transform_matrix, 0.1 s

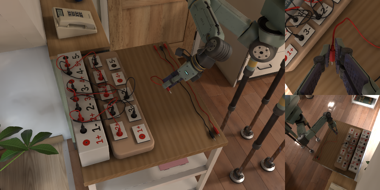R 691 62 132, 54 -28 -79, -71 -66 -25, 10. Base. Camera 1041 749 920, -23 -62 -75, -95 30 4
matrix: 0.454 -0.708 0.541 0.691 -0.700 -0.659 -0.276 0.062 0.552 -0.253 -0.795 0.132; gripper: 0.010
base: 0.000 0.000 0.000

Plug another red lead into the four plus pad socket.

matrix: 0.435 -0.575 0.693 0.725 -0.544 -0.781 -0.307 0.012 0.717 -0.243 -0.653 0.144; gripper: 0.000
